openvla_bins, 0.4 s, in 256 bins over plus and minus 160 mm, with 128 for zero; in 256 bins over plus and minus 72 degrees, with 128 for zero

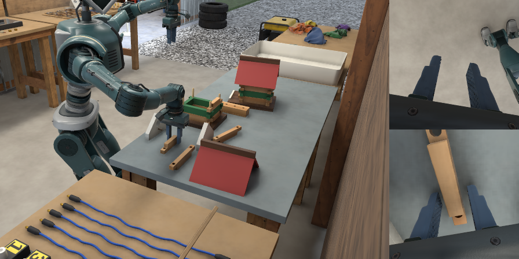R -84 40 1456, -4 88 47, -89 -24 38, 35. L -121 -465 1849, -4 88 47, -45 40 -80, 35. Base. Camera 736, 4 -88 -47

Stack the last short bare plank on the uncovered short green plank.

128 128 128 128 128 128 0 128 128 128 128 128 128 80 128 128 128
